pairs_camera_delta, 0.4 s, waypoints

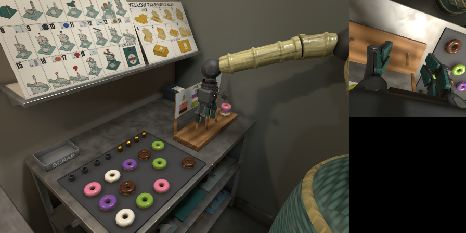R 139 5 1015, -4 87 49, -63 36 -69, 74. Base. Camera 647, 4 -87 -49

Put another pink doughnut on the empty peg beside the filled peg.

position x=-54 y=+47 z=-73 rotation rx=-0.3 ry=-0.1 rz=+0.1 | base forward=+0 left=+0 turn_left=+0.0
